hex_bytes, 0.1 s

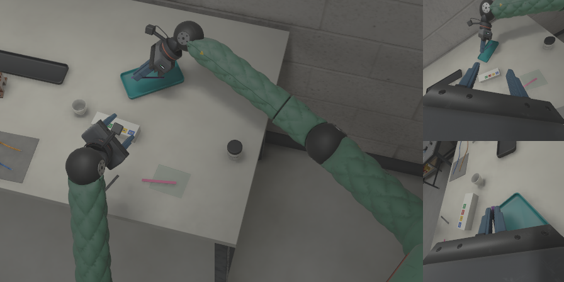R -229 1663 1142, -75 62 -22, -1 33 94, 7. L -238 1473 847, 27 55 79, 61 54 -58, 59. Camera 1746, 0 88 48, 100 0 0

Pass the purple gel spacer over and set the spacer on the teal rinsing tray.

7D28418047F6806718FFF80080080080080080075A
